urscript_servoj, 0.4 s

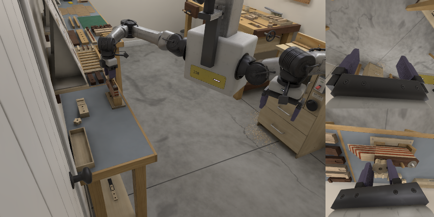R joints 36 92 -32 124 -86 93 43, 353 -458 146, 0 1 -100, 17 98 0, 35. L joints 10 114 11 123 122 -94 35, 322 410 316, 0 0 -100, 0 -100 0, 94. Torso joints 358. Base. Camera 1080 531 784, -62 -52 -59, -65 76 2
servoj([0.6357, 1.6069, -0.5516, 2.1633, -1.4939, 1.6235, 0.7504]) # right
rq_move(159) # right
servoj([0.1798, 1.9944, 0.2002, 2.1529, 2.1338, -1.6434, 0.6088]) # left
rq_move(0) # left
set_torso([0.358])
set_base([0.000, 0.000, 0.0000])

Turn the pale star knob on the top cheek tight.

servoj([0.6183, 1.6138, -0.5411, 2.1712, -1.4987, 1.6166, 1.7253]) # right
rq_move(254) # right
